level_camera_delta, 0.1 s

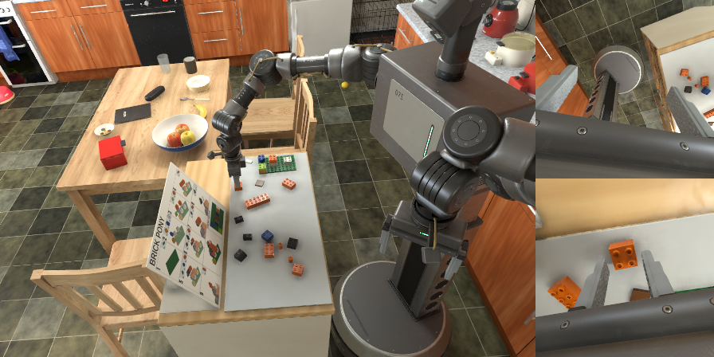R -207 1027 1059, 0 100 0, -11 0 99, 41. L 233 616 394, 0 100 0, -86 0 52, 110. Base. Camera 1078, -6 69 72, 100 8 0

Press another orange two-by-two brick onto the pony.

R500501500 L500500500 B500500500
